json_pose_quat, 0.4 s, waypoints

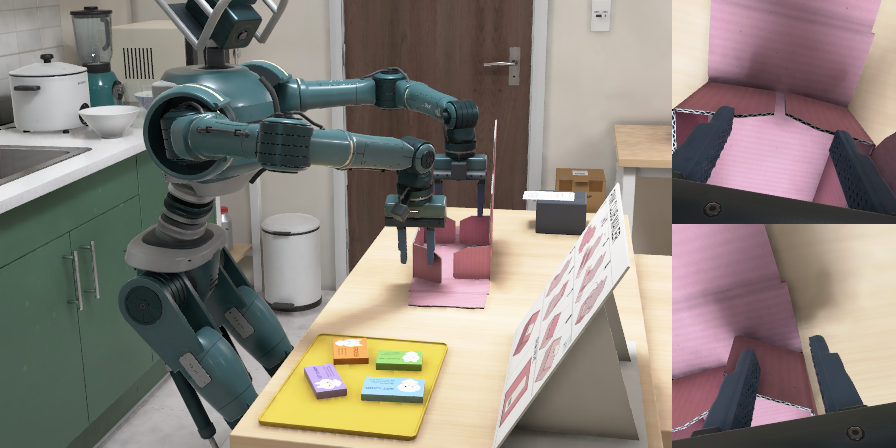R 466 -150 59, 0 17 -98, -100 -3 -1, 40. L 522 116 82, 1 0 -100, 100 1 1, 75. Base. Camera 700 -1853 609, -22 94 -27, 98 22 -2
{"right": {"position": [0.466, -0.150, 0.059], "rotation": [0.064, -0.716, 0.692, 0.060], "gripper": 0.040}, "left": {"position": [0.522, 0.116, 0.082], "rotation": [0.003, 0.702, 0.712, 0.001], "gripper": 0.075}, "base": [0.000, 0.000, 0.000]}

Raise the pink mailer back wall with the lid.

{"right": {"position": [0.467, -0.099, 0.059], "rotation": [0.065, -0.716, 0.692, 0.060]}, "left": {"position": [0.521, 0.117, 0.067], "rotation": [-0.004, 0.702, 0.712, -0.007], "gripper": 0.076}, "base": [0.000, -0.001, 0.000]}
